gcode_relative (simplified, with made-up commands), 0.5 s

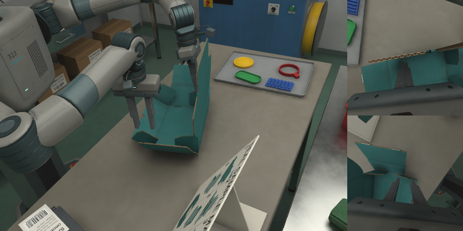R 586 -133 965, 1 -1 -100, -100 -5 -1, 38. L 706 104 939, 19 -17 -97, 2 -98 18, 0. Base. Camera 910 -791 1580, -25 73 -64, 96 25 -10

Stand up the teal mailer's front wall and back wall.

T1 G91 G1 X0.4 Y-0.1 Z0.3 A0.1 B0.2 C-0.3 S38.2
